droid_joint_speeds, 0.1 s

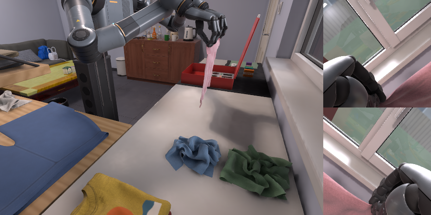R joints 34 44 -34 122 19 -83 54, 609 -144 1103, 25 1 -97, 97 1 25, 0, tips 16 46 121, 24 55 124, 6 54 123, -13 50 121. L joints 42 49 -43 121 24 -79 61, 608 103 1106, 25 -4 -97, -96 8 -25, 0, tips 13 -51 119, 24 -48 122, 6 -58 125, -13 -50 121. Torso joints 723. Base. Camera 717 -858 1199, -35 81 -47, 92 39 0

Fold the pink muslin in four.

[-0.01, -0.05, -0.07, -0.17, -0.05, 0.14, -0.01, 1.00, 0.000, 0.000, 0.000, 0.000, 0.000, 0.000, 0.000, 0.000, 0.000, 0.000, 0.000, 0.000, -0.03, -0.06, -0.07, -0.17, -0.07, 0.13, -0.02, 1.00, 0.000, 0.000, 0.000, 0.000, 0.000, 0.000, 0.000, 0.000, 0.000, 0.000, 0.000, 0.000, 0.000, 0.000, 0.000, 0.00]
